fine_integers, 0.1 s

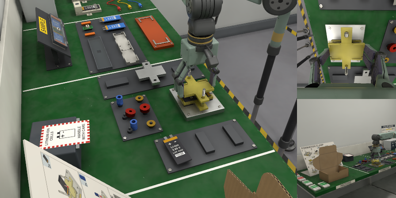R 568 288 57, 0 0 -100, 98 20 0, 91. Base. Camera 758 946 589, -6 -76 -65, -99 11 -3
56827,28837,5679,-19836,-24346,-72,9107,0,0,0

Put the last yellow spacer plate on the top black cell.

56828,28838,5190,-19829,-24347,-89,8091,-17,-11,0
